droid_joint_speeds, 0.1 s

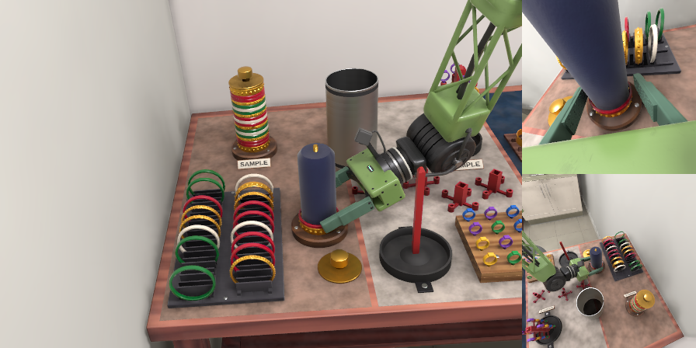R joints 17 52 109 101 65 20, 927 -42 892, 55 76 -34, 81 -58 0, 80. Torso joints 630. Base. Camera 464 584 1515, 56 -60 -57, -77 -63 -10

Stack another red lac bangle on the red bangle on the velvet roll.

[0.00, -0.14, 0.02, -0.05, -0.02, 0.12, 0.24, 0.001, 0.000, 0.000, 0.00]
